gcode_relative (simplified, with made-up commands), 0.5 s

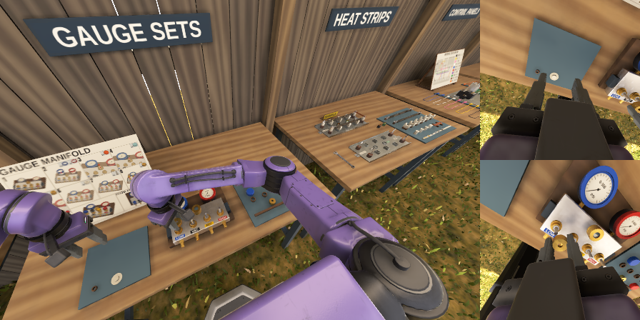R 416 74 112, 0 -1 -100, 78 -63 0, 27. L 427 306 143, 0 0 -100, 19 -98 0, 50. Base. Camera 124 -31 645, 64 -28 -72, -40 -92 0

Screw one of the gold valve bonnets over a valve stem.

T1 G91 G1 X0.1 Y6.0 Z-13.7 A0.0 B0.0 C1.2 S0.4
